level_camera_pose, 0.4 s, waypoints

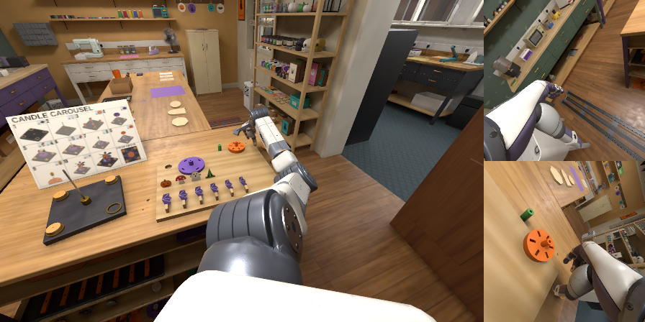R 48 499 827, 24 95 21, -50 -6 86, 32, tips 15 15 125, 15 79 125, 6 43 74, -10 40 66, -21 39 60. L -549 330 -314, 0 100 0, 99 0 -16, 96, tips 15 12 123, 21 -106 124, 4 -106 125, -13 -107 122, -28 -104 102. Base. Head -81 37. Camera 577, 0 61 80, 100 0 0
R512625457524595521450494586032t500500500i500500500m500500500r500500500l500500500 L363582172500600500599500484096t500500500i500500500m500500500r500500500l500500500 B500500500 E500500

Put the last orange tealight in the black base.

R530631465526594523449493586032t500500499 E501500
